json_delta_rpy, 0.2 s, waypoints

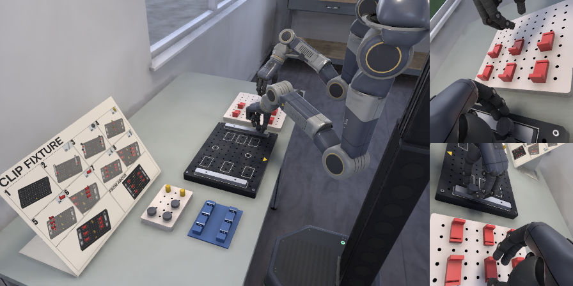R 407 -266 81, 0 0 -100, 50 87 0, 25, tips 15 27 124, 24 66 125, 7 67 125, -10 40 66, -22 39 60. L 386 -65 38, 2 -1 -100, -68 73 -2, 31, tips 15 -24 125, 24 -69 125, 7 -70 125, -10 -41 64, -22 -40 57. Base. Camera 196 962 709, 28 -76 -59, -94 -35 1

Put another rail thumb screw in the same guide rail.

{"right": {"position": {"x": 0.0, "y": -0.1, "z": -0.1}, "thumb": {"thumb_x": -0.1, "thumb_y": 0.2, "thumb_z": 0.0}, "index": {"index_x": 0.0, "index_y": 0.1, "index_z": 0.8}, "middle": {"middle_x": 0.0, "middle_y": -0.6, "middle_z": 0.0}, "ring": {"ring_x": 0.0, "ring_y": -0.1, "ring_z": 0.0}, "little": {"little_x": 0.2, "little_y": 0.0, "little_z": 0.0}}, "left": {"position": {"x": 2.8, "y": 6.4, "z": 18.5}, "rotation": {"roll": 0.2, "pitch": -0.4, "yaw": 1.0}, "thumb": {"thumb_x": 0.2, "thumb_y": 0.3, "thumb_z": 0.0}, "index": {"index_x": 0.0, "index_y": -0.1, "index_z": 0.0}, "middle": {"middle_x": 0.0, "middle_y": -0.1, "middle_z": 0.0}, "ring": {"ring_x": 0.0, "ring_y": -0.2, "ring_z": 1.1}, "little": {"little_x": 0.1, "little_y": -0.1, "little_z": 0.1}}}
